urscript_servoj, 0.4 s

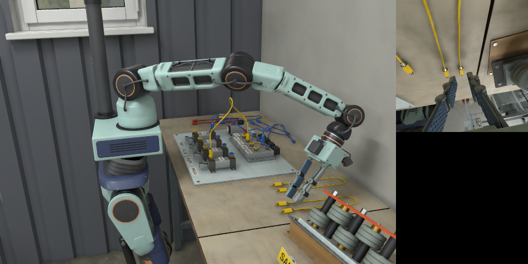R joints 36 77 26 44 -44 97 -23, 467 -331 908, -61 -10 -79, 17 -99 -1, 28. Torso joints 439. Base. Camera -9 -1219 1454, 19 92 -33, 98 -21 -3
servoj([0.6278, 1.3502, 0.4509, 0.7760, -0.7666, 1.7017, -0.4020])
rq_move(204)
set_torso([0.439])
set_base([0.000, 0.000, 0.0000])

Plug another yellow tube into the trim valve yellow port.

servoj([0.6873, 1.3458, 0.4550, 0.8312, -0.7193, 1.6376, -0.3141])
set_base([0.000, 0.000, 0.0001])
